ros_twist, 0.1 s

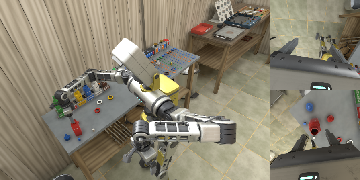R 481 -313 178, 1 -1 -100, -16 -99 1, 68. L 302 317 360, 0 0 -100, 0 -100 0, 110. Base. Camera 493 656 1095, -36 -67 -65, -83 54 -9

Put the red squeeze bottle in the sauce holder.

right_twist: {linear: {x: 0.009, y: 0.001, z: -0.114}, angular: {x: -0.02, y: 0.04, z: -0.12}}
right_gripper: {position: 0.068}
left_twist: {linear: {x: 0.000, y: 0.000, z: 0.000}, angular: {x: 0.00, y: 0.00, z: 0.00}}
left_gripper: {position: 0.110}
cmd_vel: {linear: {x: 0.000, y: 0.000}, angular: {z: 0.00}}
